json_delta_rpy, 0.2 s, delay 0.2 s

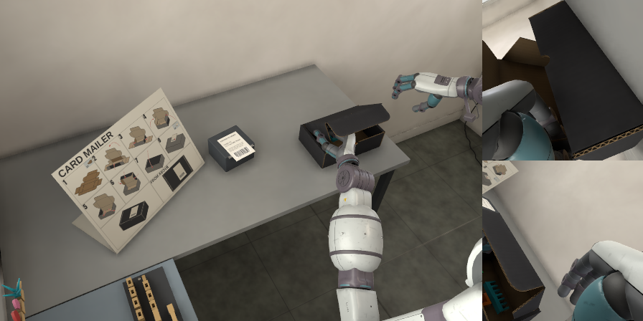R 707 -229 201, 48 2 -88, 75 51 42, 57, tips 21 19 153, 30 97 155, 6 97 154. L 793 37 106, 96 27 -12, -28 96 -9, 0, tips 22 -52 151, 28 -70 153, 6 -69 152. Base. Camera 42 733 1081, 59 -31 -75, -47 -88 0

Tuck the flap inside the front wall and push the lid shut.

{"right": {"position": {"x": 8.3, "y": 22.6, "z": 7.7}, "rotation": {"roll": 10.5, "pitch": 10.1, "yaw": -6.0}}}
